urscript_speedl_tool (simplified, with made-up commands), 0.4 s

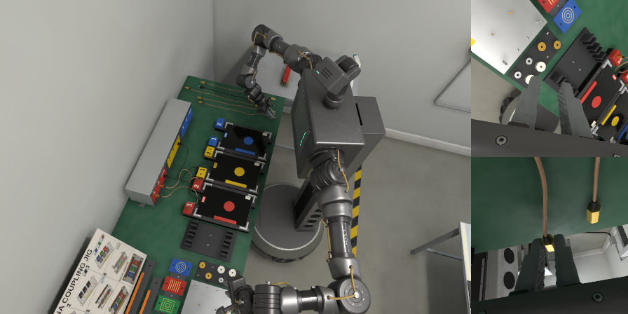R 284 1439 1145, 61 77 -18, 26 1 96, 12. L 31 1190 170, -35 88 33, -23 -42 88, 22. Base. Camera 1475, 4 86 51, 100 -5 0

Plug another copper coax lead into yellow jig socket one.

right: speedl(in_tool([0.013, -0.036, -0.263, 0.56, 0.22, 0.19]), a=5)
right: rq_move(254)
left: speedl(in_tool([0.000, 0.000, 0.000, 0.00, 0.00, 0.00]), a=5)
left: rq_move(203)
set_base([0.000, 0.000, 0.000])
